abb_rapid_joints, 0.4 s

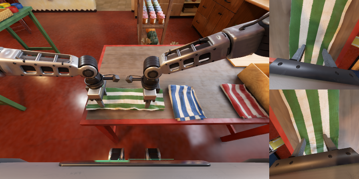R joints 94 21 -119 108 87 -63 -5, 362 -60 816, -3 0 -100, 100 0 -3, 59. L joints 86 43 -110 114 79 -71 -17, 367 159 815, -3 0 -100, -100 -1 3, 58. Torso joints 392. Base. Head 0 54. Camera 113 0 1255, 58 0 -81, 0 -100 0
T_ROB_R: MoveAbsJ [94.3,21.3,-118.8,107.7,87.4,-62.8,-4.7], vmax, fine, tool0;
T_ROB_R: g_MoveTo 59.0;
T_ROB_L: MoveAbsJ [85.8,43.4,-109.6,114.3,79.4,-71.4,-16.8], vmax, fine, tool0;
T_ROB_L: g_MoveTo 58.1;
Set_torso [391.6];
Set_base [0.0,0.0,0.0];
Set_head [0.0,54.3];

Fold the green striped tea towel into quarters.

T_ROB_R: MoveAbsJ [94.4,21.5,-118.9,109.1,86.9,-62.9,-3.4], vmax, fine, tool0;
T_ROB_R: g_MoveTo 68.0;
T_ROB_L: MoveAbsJ [85.7,44.1,-109.9,115.8,78.7,-71.4,-15.8], vmax, fine, tool0;
T_ROB_L: g_MoveTo 68.6;
Set_head [0.0,54.2];
